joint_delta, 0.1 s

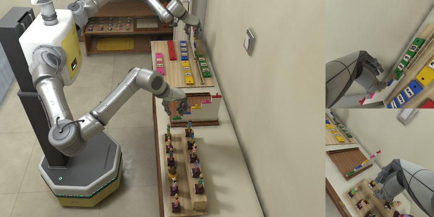R joints 44 72 -25 118 76 -75 23, 631 -337 236, 0 0 -100, 90 44 1, 28, tips 15 29 134, 25 72 135, 6 73 135, -11 73 131. L joints 92 72 -100 104 53 -64 56, 734 395 203, 1 42 -91, -100 4 0, 27, tips 15 -29 134, 25 -72 136, 6 -72 135, -12 -73 131. Torso joints 670. Base. Camera 605 -1189 1045, -2 73 -68, 100 4 1

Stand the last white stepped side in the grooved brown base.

R500500500500500500500501t500500500i500501500m500500500r500500500 L477517492440501550466501t500501500 B500500500
